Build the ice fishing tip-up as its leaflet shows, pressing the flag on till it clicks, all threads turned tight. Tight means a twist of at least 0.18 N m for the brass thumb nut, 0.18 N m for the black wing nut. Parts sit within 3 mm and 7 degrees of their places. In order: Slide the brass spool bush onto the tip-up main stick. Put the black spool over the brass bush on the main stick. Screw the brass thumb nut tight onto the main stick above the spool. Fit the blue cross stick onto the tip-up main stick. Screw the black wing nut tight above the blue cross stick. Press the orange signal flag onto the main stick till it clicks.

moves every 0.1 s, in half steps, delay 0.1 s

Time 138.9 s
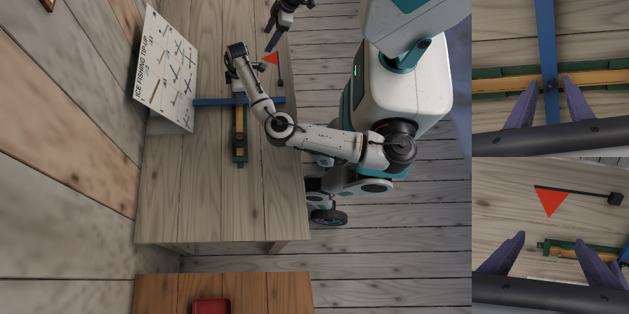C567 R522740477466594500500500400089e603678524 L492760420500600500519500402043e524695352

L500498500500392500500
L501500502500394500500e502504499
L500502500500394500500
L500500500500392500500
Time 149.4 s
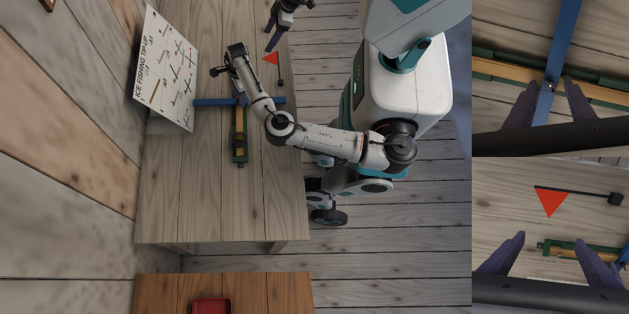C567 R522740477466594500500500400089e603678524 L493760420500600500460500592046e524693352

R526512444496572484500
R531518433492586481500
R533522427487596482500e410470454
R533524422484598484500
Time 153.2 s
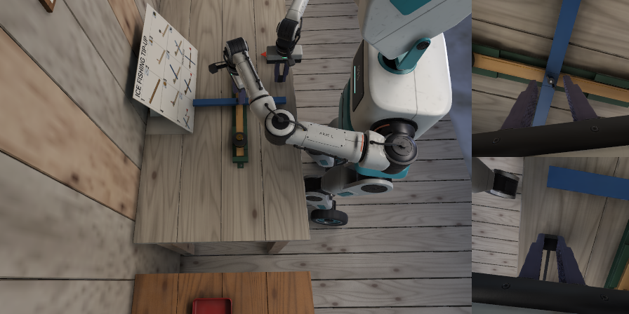C567 R534760446499600500400499498021e570676510 L493752419500600500461500592046e523690351

R419458548 L525440435e485470427
R413474553 L533460419e488486408
R409486556 L536476410e493494401
R408494557 L537486407
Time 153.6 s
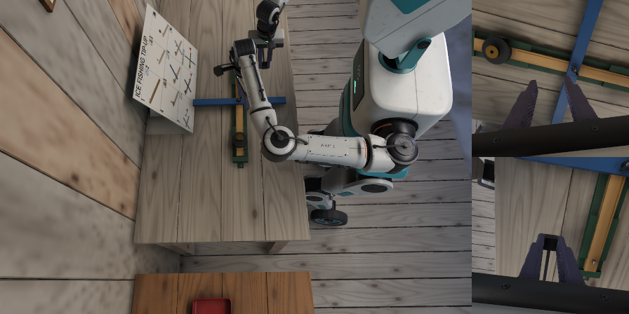C567 R516752457500600499400500498021e570673509 L499740404499600500461499592046e521684335

R409500558 L538494406
R412504556 L538502409
R430508543 L533510422
R452510530 L525516442
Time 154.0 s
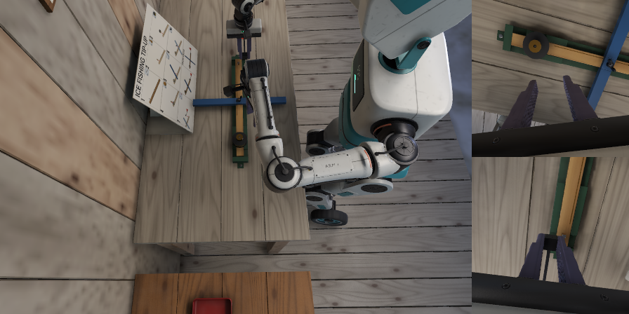C567 R497752469501600499400501498021e564675504 L507739384499600501460499592046e522684313

R474510516 L512512469
R489508505 L503504490
hold
R500502500
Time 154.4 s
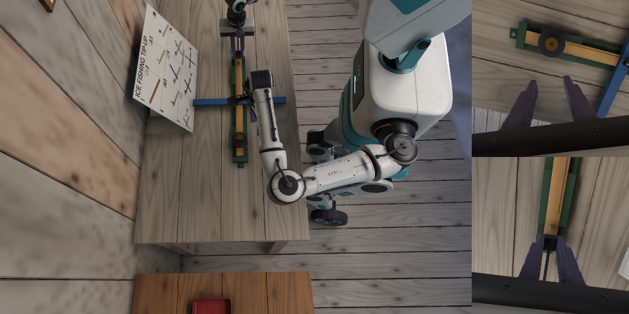C567 R492754472500600500400500498021e561677501 L509741378500600500460500592046e524686306

hold
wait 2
R501506484
R502514472
R500516476
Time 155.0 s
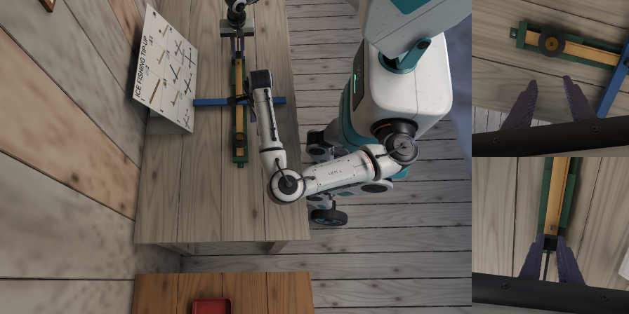C567 R492754471500600500400500498021e560677501 L509741379500600500460500592046e524686306

R499514488
R498512497
R500512500
R500512500
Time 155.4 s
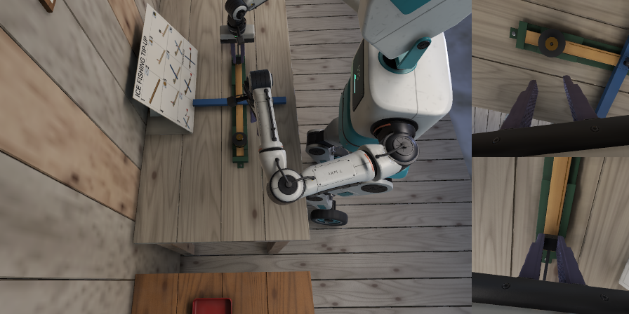C567 R492757467500600500400500498021e559679500 L509741379500600500460500592046e524686306

R500512500
R500508500
hold
hold
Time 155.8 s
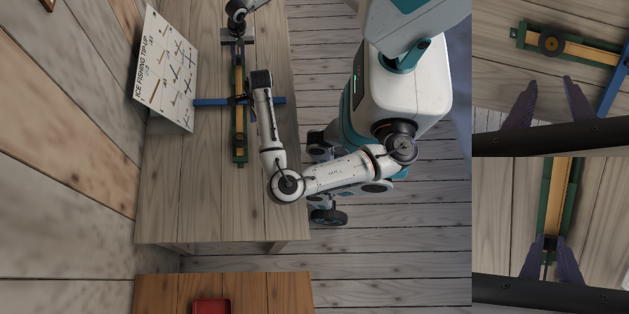C567 R492760467500600500400500498021e559680500 L509741379500600500460500592046e524686306

R500506500
R500512500
R500512500
R500512500
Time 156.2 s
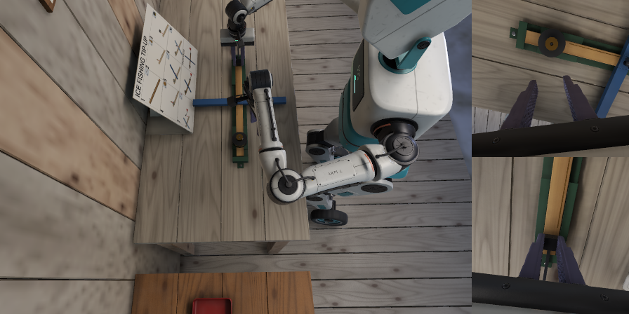C567 R492761467500600500400500498021e559681500 L509741378500600500460500592046e524686306

R500514500
R500520500
R500524500
R500526500
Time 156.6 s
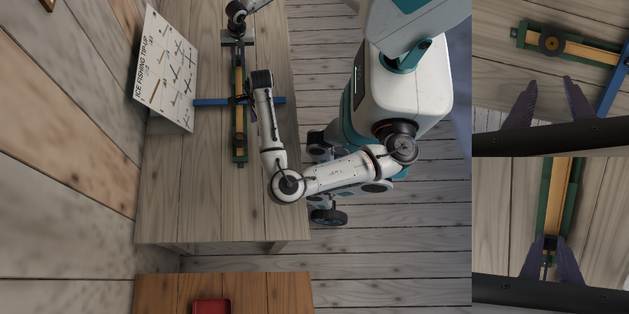C567 R492761467500600500400500498021e558681499 L510741378500600500460500592046e524686306

R500528500 L498502501
hold
R500520500
R500510500
